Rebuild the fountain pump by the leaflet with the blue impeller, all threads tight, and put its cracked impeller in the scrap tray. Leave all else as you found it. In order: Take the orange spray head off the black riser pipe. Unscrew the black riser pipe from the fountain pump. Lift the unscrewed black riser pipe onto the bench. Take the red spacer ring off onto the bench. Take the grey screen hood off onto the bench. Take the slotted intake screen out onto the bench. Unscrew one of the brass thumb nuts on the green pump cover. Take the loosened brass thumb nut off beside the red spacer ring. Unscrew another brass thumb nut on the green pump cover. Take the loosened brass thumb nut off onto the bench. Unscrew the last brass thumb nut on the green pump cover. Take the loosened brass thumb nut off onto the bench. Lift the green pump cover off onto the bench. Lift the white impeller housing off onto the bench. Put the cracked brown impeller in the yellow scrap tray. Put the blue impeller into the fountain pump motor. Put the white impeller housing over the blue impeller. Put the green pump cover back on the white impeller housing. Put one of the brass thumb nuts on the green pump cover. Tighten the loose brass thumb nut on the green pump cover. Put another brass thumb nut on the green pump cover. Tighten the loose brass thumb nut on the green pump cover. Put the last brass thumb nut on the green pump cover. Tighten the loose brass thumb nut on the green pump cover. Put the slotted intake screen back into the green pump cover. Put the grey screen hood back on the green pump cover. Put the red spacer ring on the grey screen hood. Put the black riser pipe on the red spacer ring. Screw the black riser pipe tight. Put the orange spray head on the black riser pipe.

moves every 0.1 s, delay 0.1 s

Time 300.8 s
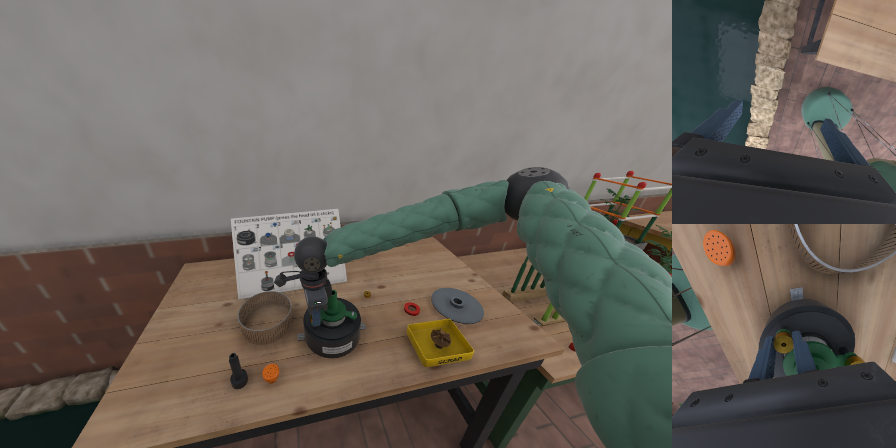C526 R487639375500600499482501598024e608545374 L344582280500600500598500522110e320576167

R500499499500555500500
R501499500500555500500e496500501
R501499500500555500500
R501499500500553500500
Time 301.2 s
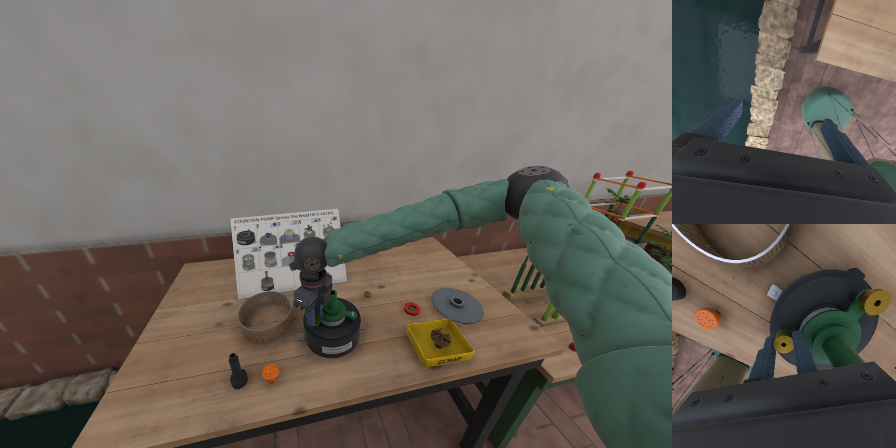C526 R487639375499600500561501579024e608544374 L344581280500600500598500522110e320575167

R501499500500554500500e494501502
R501499500500555500500
R501499500500554500500e493500502
R501499500500555500500
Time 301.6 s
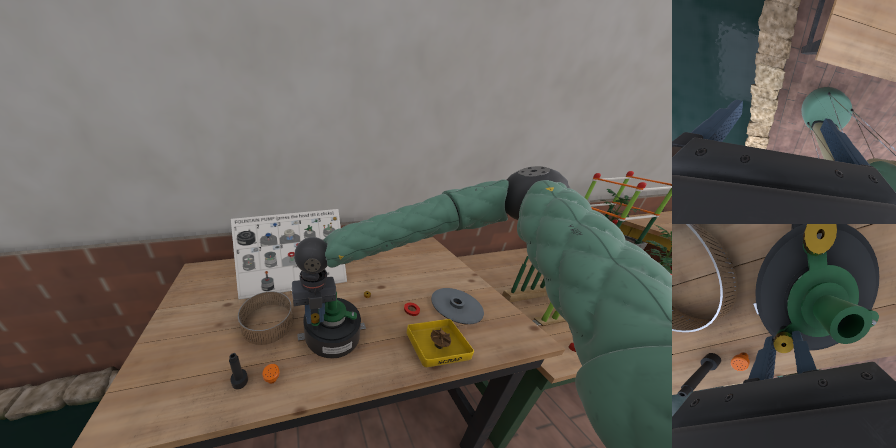C526 R487639375499600500600501509024e608544374 L344582280500600500598500522110e320575167

R501499500500554500500e494501502
R501499500500553500500
R501499500500550500500e494501502
R501499500500532500500
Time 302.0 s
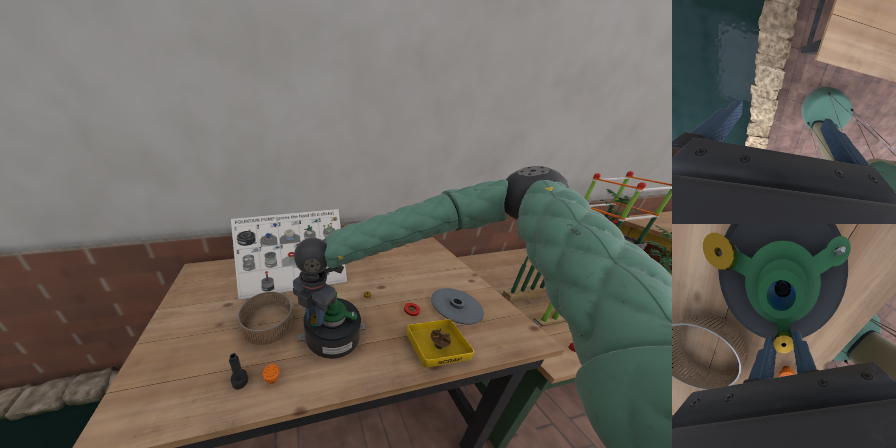C526 R487639375500600501575501434024e608544374 L344582280500600500598500522110e320575167

R501499500500511500500
R501499500500502500500
hold
R501499500500500500512
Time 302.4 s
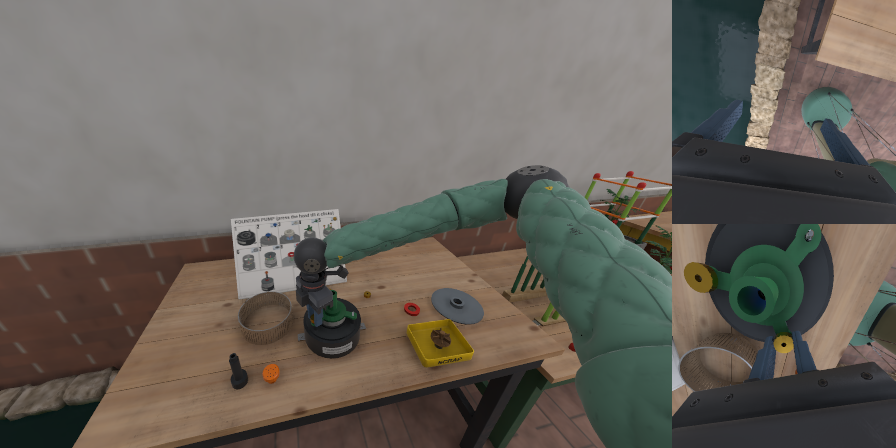C526 R487639375500600501561501420024e607544374 L344582280500600500598500522110e320575167

hold
hold
hold
R501498499500496500500
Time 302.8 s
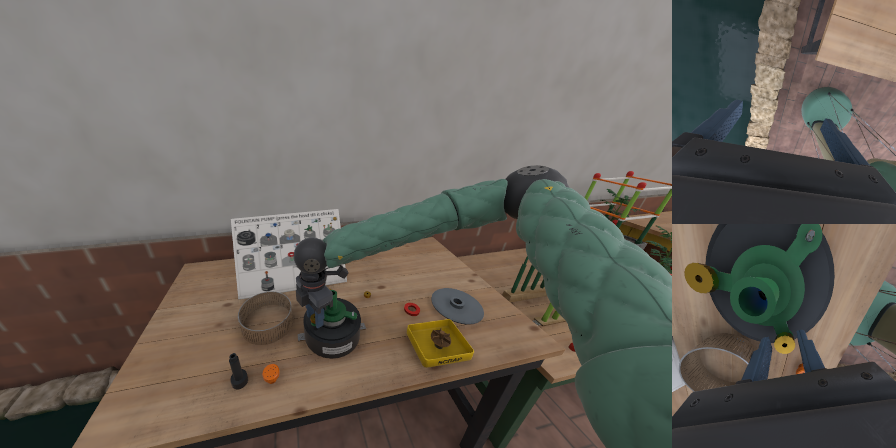C526 R487639375500600500560500420036e607544374 L344582280500600500598500522110e320575167

R501498499500477500500
R501498499500456500500e498500501
R502499499500448500500
R501499499500447500500
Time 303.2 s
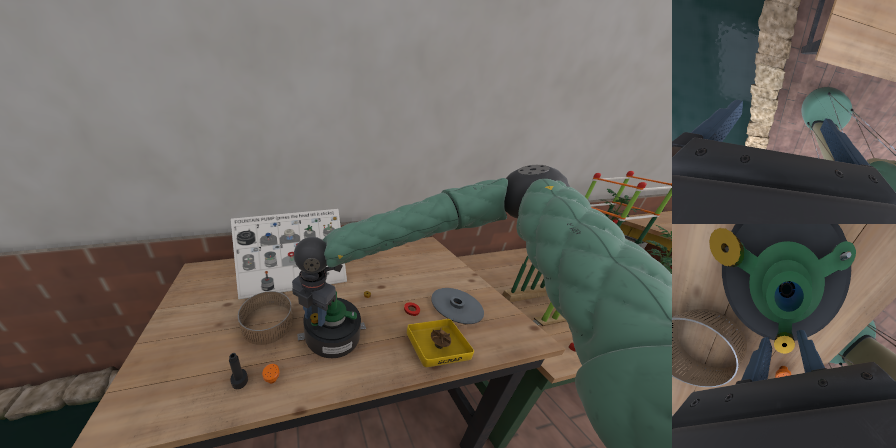C526 R487639375500600500584500446036e607544374 L344582280500600500598500522110e320575167

R501499499500447500500e496502502
R501499499500446500500
R501498499500445500500e496501502
R501499499500445500500
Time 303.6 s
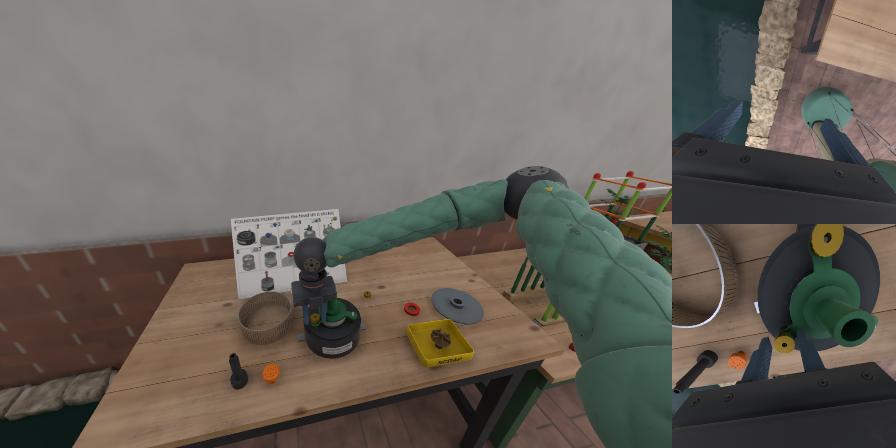C526 R487639375500600500594500534036e607544374 L344582280500600500598500522110e320575167

R501499500500445501500e497502501
R502499499500445501500
R502498499500445500500
R501499499500446500500e495501502
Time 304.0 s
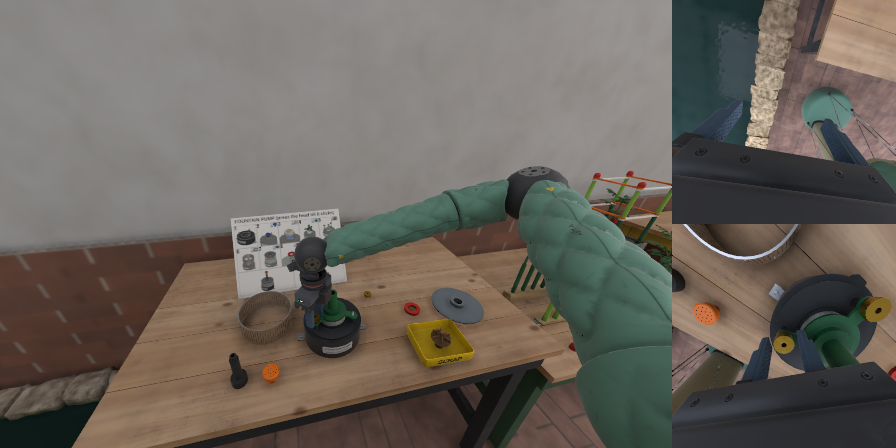C526 R487639375500600500538500593036e608544374 L344582280500600500598500522110e320575167

R501500499500445500500
R501499500500446500500
R501498500500447500500e496503502
R501499499500446501500
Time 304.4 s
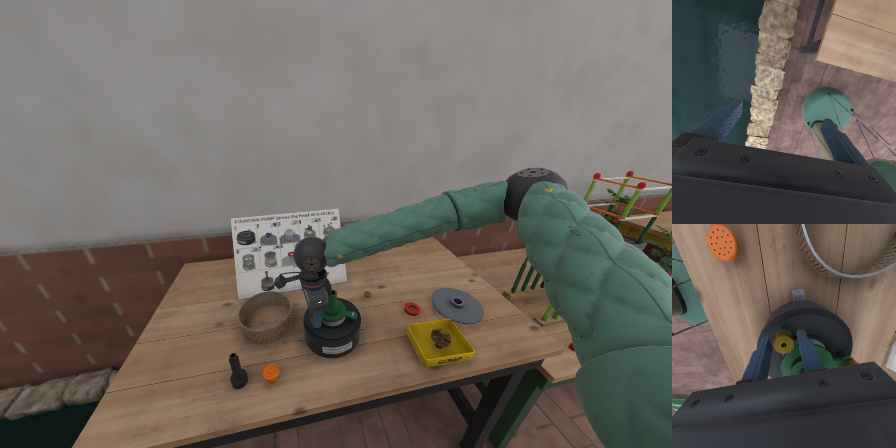C526 R487639375500600500466501594036e608545374 L344582280500600500598500522110e320575167

R501499499500446501500e497501501
R501499499500447500500
R501498499500446500500e494502502
R501499499500446500500
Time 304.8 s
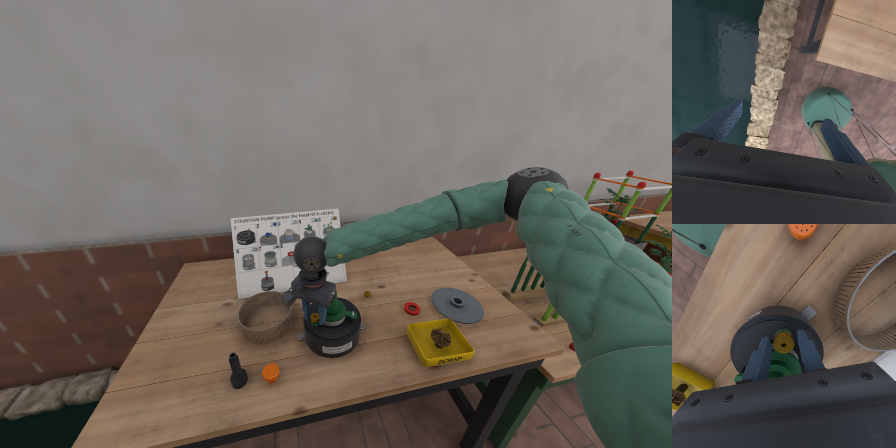C526 R487639375500600500404500529036e608545374 L344581280500600500598500522110e320575167

R501499499500447500500e495502502
R501499499500445500500
R501498500500445500500e495501502
R502499500500446500500
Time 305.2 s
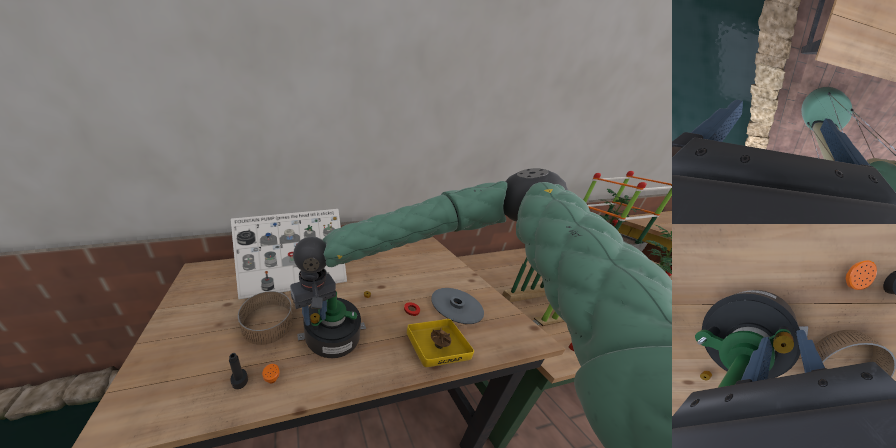C526 R487639375501600500414500449036e608546374 L344582280500600500598500522110e320575167

R501499499500446500500e498500501
R501499499500449500500
R501498499500469500500
hold
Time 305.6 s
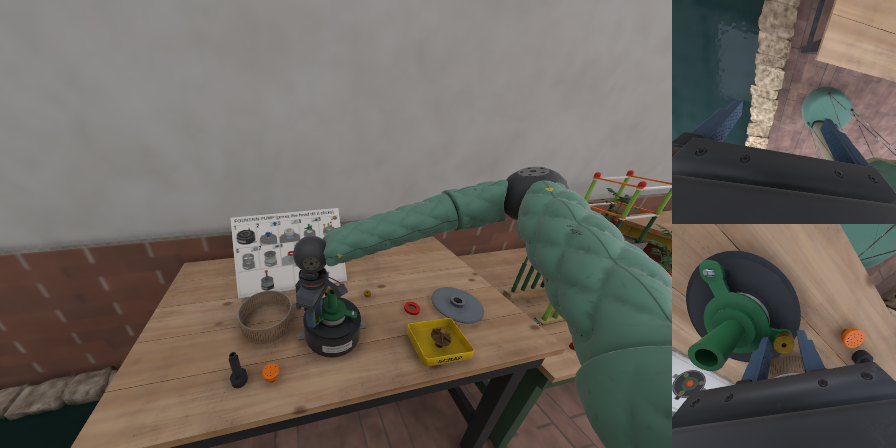C526 R487638375501600500473500404036e608545374 L344581280500600500598500522110e320575167

R501499499
R501499500500500500464
hold
R501499499
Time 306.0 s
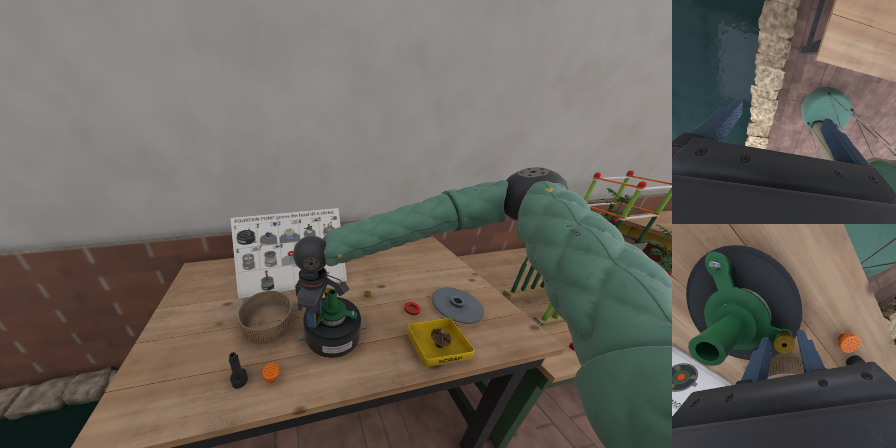C526 R487638375501600500476500403036e608545374 L344581280500600500598500522110e320575167

hold
R501499500501504500500
R501499499501523500500e496500502
R501499499500543500500
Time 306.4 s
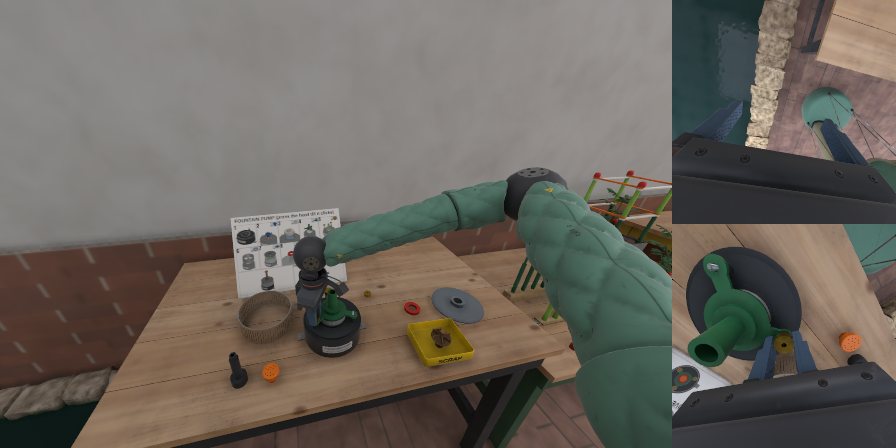C526 R487638375501600500474500403025e608545374 L344581280500600500598500522110e320575167

R501499499500553500500e495500502
R501499499501553500500
R501499499501554500500e498500501
R501499499500555500500
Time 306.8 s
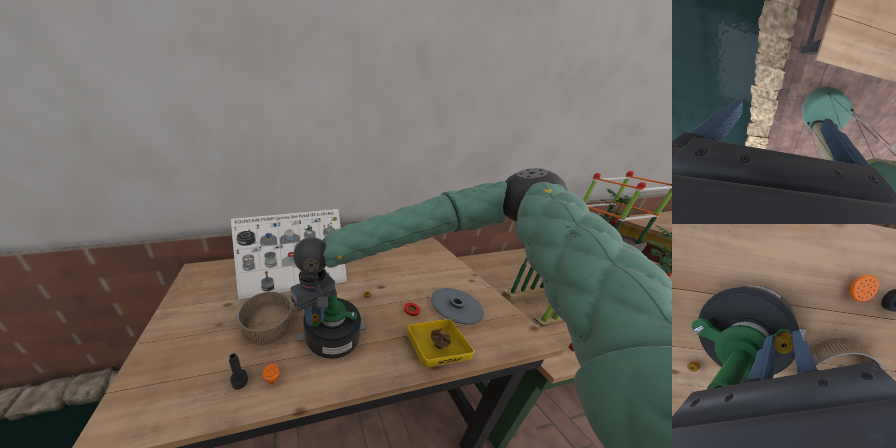C526 R487639375501600500411500455025e607545374 L344582280500600500598500522110e320575167

R501499499500554500500e496502502
R501499499500554500500
R501499499500554500500e495501502
R501499499500555500500
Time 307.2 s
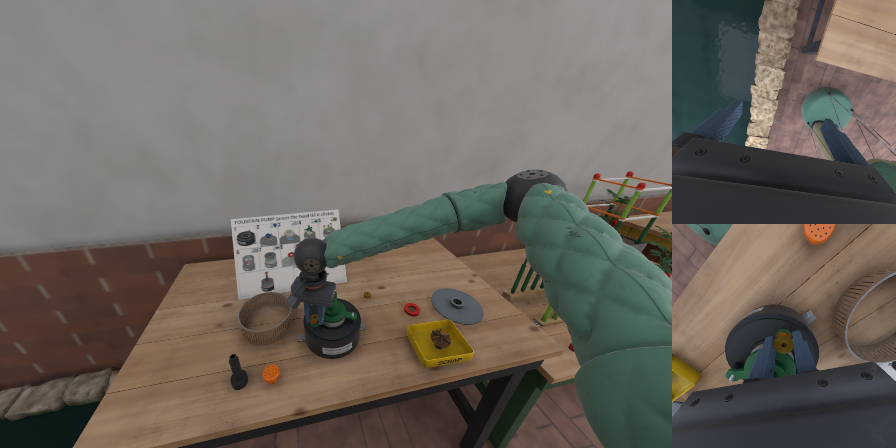C526 R487640375500600499406500535025e608546374 L344582280500600500598500522110e320575167

R501499499500555500500e496500501
R501499499500554500500
R501499499500554500500
R501499499500553500500e494501502
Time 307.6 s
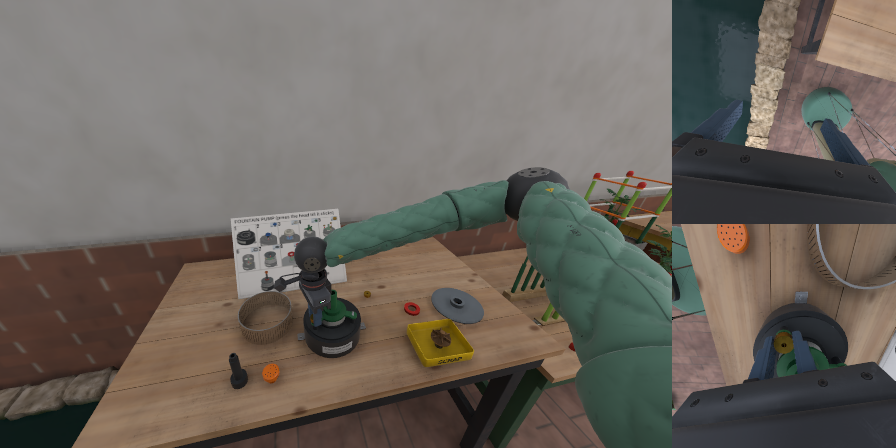C526 R487639375500600499463500593025e608545374 L344582280500600500598500522110e320575167

R501499499500553500500
R501499499500554500500e495498501
R501499499500554500500
R501499499500553500500
